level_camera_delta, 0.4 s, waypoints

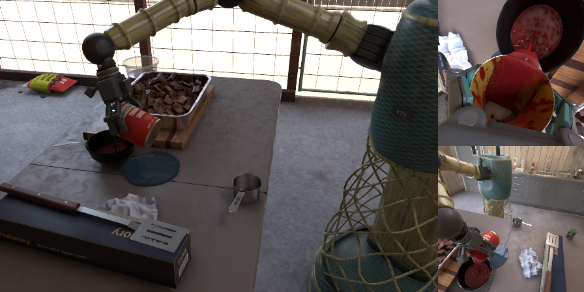R -271 512 945, 29 93 -23, 23 17 96, 100. Camera 1507, 0 53 85, 100 1 0

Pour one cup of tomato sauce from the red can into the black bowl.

R498500500498500494485
